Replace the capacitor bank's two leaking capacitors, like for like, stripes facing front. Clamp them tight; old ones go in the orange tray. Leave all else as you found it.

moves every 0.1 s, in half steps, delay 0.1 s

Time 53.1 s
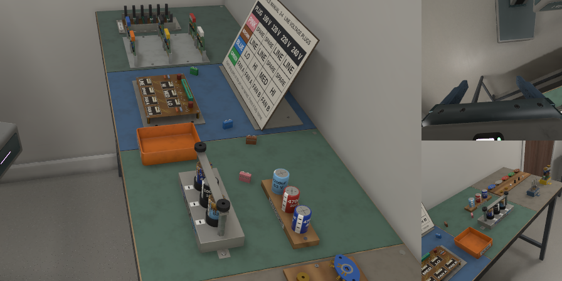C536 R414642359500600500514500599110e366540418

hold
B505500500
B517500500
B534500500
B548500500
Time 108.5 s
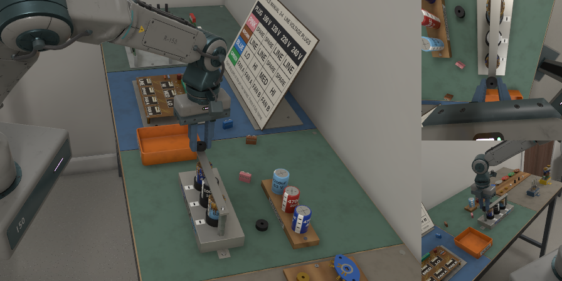C536 R501657460500600500412500453023e441561408

R500498500501382502500
R500498500502388499500
R500498500502428499500
R500498500500470500500
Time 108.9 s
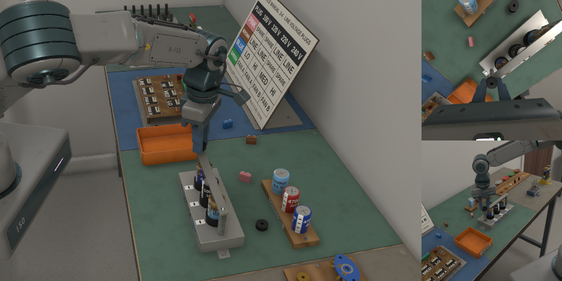C536 R501657460500600500471500404023e444569400

hold
hold
R500498500500512500511
R500498500500530500500
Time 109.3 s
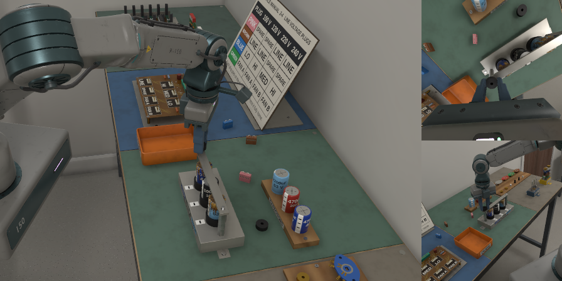C536 R501657460500600500476500403029e445570399

R500500500500566500500e490482515
R500502500500598500500
R500500500500614500500
R500498500500618500500
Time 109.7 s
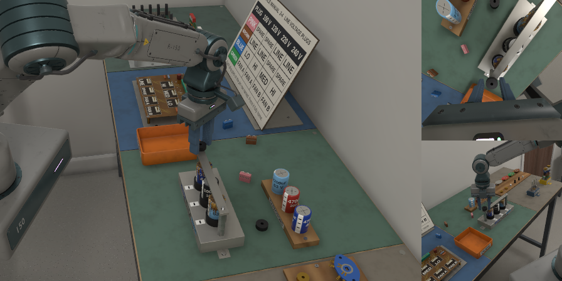C536 R501657460500600500439500421034e443567402

R500500500500618500500
R500500500500618500500e486468540
R498500501500618500500
R499500498500618500500
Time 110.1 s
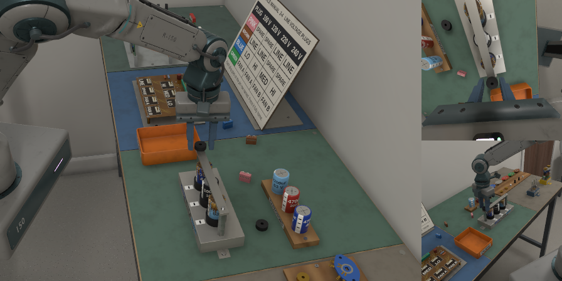C536 R501657460500600500400500501034e440559411

R499500498498618501500
R500498500498618501500e489480541
R500498500500618500500
R500500500500620500500
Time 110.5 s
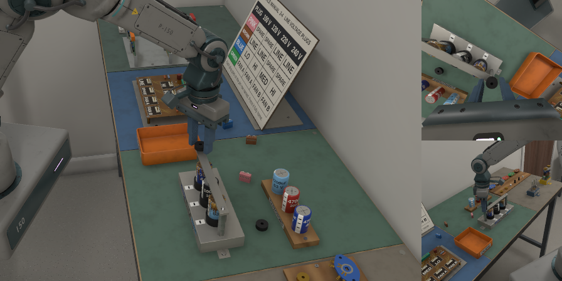C536 R501657460500600500426500567034e437554420

R500500500500618500500
R501500502500618500500
R499500498500618500500e493490532
R499500498498618501500
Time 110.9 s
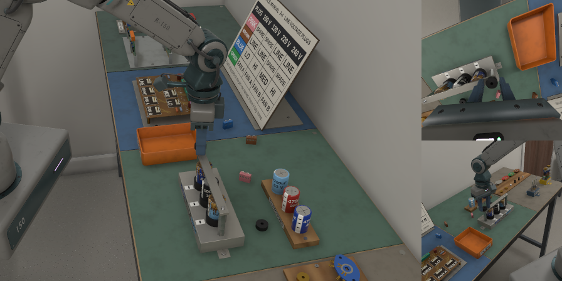C536 R501657460500600500499500600034e435550428

R500500500498618501500
R501500502500618500500
R500498500500618500500
R499500498500618500500
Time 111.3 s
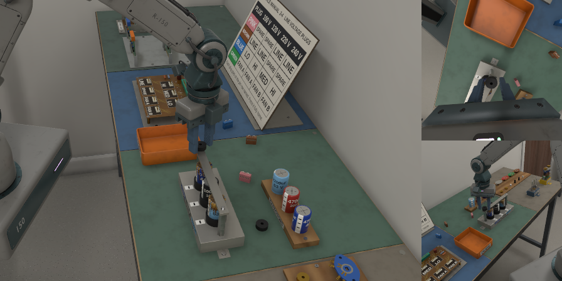C536 R501657460500600500580500560034e433549435

R500500500500618500500e495496524
R500500500500618500500
R499500498498620501500
R500500500498618501500
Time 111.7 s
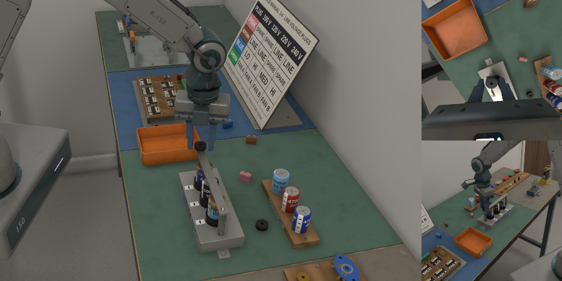C536 R501657460500600501600500492034e432548440

R499500503498618501500
R500498500500610500500
R499500498500574500500e496498509
hold
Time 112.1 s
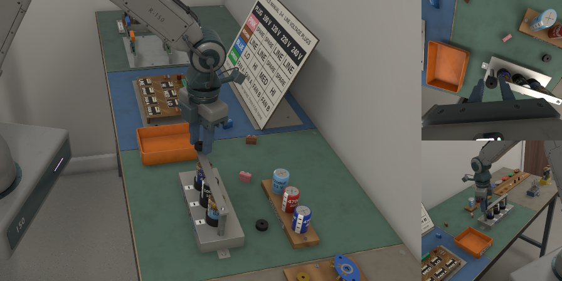C536 R501657460500600500563501422034e431547446

hold
hold
hold
R500498500500488500481
R500498500500470500500
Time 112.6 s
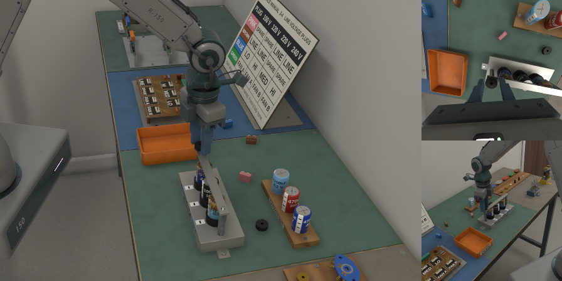C536 R501657460500600500552501414034e431547446

R502500499500436500500
R502500499500404500500
R502500499502386499500
R502500499502380499490
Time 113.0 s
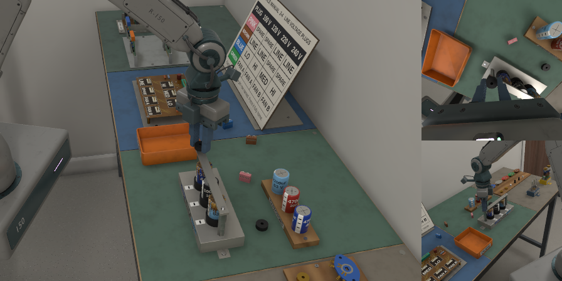C536 R501657460500600500581500442023e431547444

R500500500502380499500e504504468
R500500500502382499500
R500500500502382499500
R500500500502382499500
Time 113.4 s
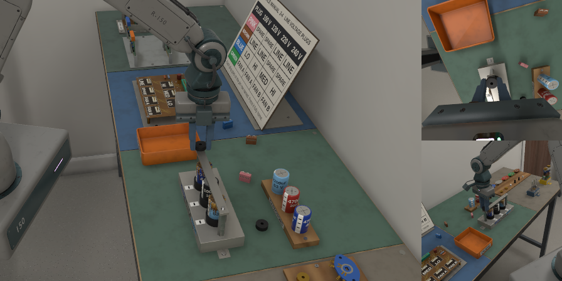C536 R501657460500600500599500511023e432548438

R500500500502380499500
R500500500503382501500e509508463
R500500500503382501500
R500500500503382501500
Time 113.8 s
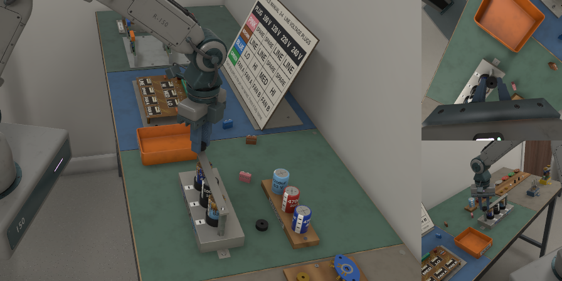C536 R501657460500600499559500581023e434549432

R500500500503380501500
R500500500503382501500e510514457
R499500498503382501500
R499500498503382501500
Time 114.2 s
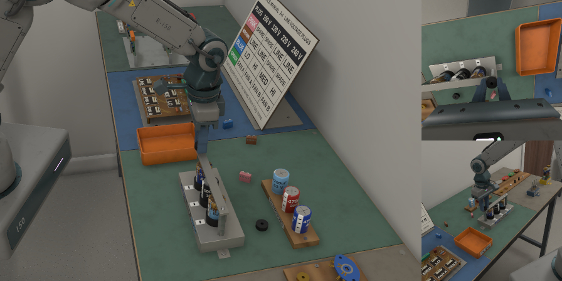C536 R501657460500600499471501596023e435551425

R499500498503382501500
R499500498501382502500e514526453
R499500498501380502500
R499500498501380502500
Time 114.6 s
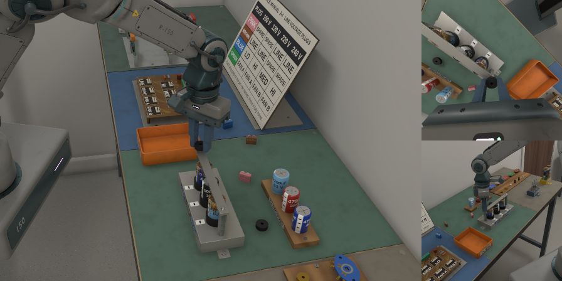C536 R501657460500600500410500543023e438555417

R499500498500382500500
R500500500500382500500e519536452
R502500499501382502500
R502500499501382502500
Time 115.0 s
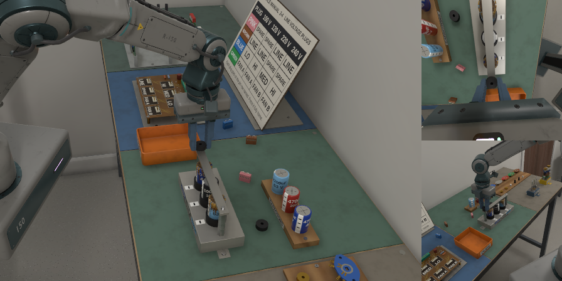C536 R501657460500600500407500462023e441561408

R502500499500382500500
R502500499502388499500
R502500499502428499500
R502500499500470500500e506516487
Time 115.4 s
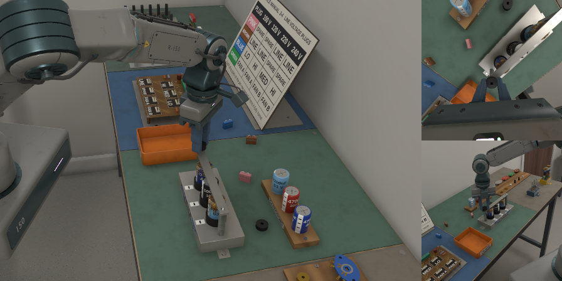C536 R501657460500600500455500411023e444569400

hold
hold
R500500500500500500500
hold
hold
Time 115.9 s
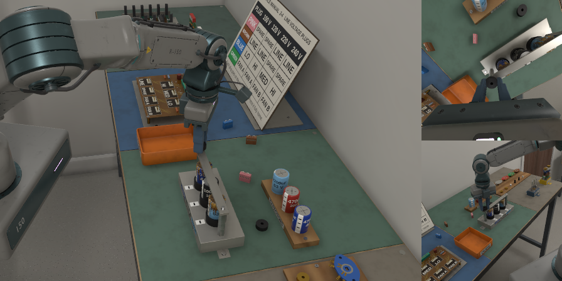C536 R501657460500600500477500403023e445571398

hold
R502500499500514500511
R502500499500532500500
R500500500500562500500
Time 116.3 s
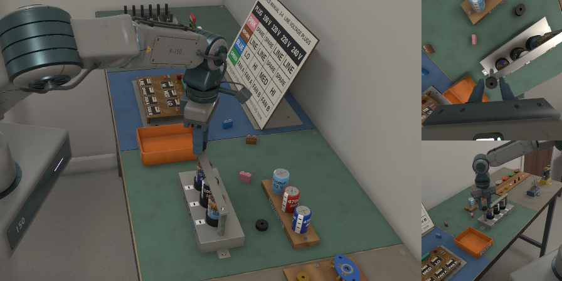C536 R501657459500600500471500404034e445571398

R498500501500590500500
R498498501500606500500e484464532
R500498500500608500500
R500500500500608500500
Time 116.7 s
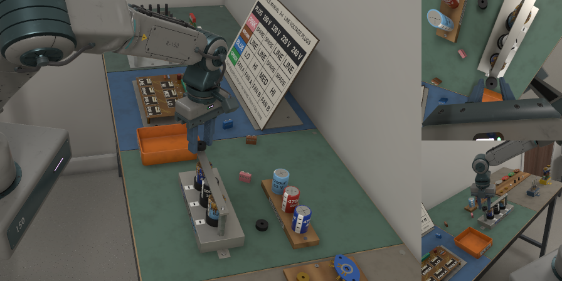C536 R501657460500600500421500439034e442565404

R500500500500608500500
R500500500500610500500
R500500500498610501500e487476537
R500500500498608501500
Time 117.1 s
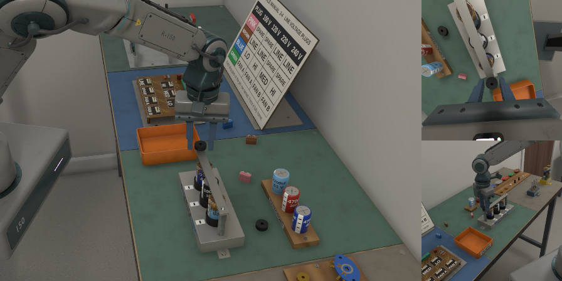C536 R501657460500600501401500511034e439558412

R500500500500608500500
R500498500500610500500
R500498500500610500500
R500500500498608501500e491486533
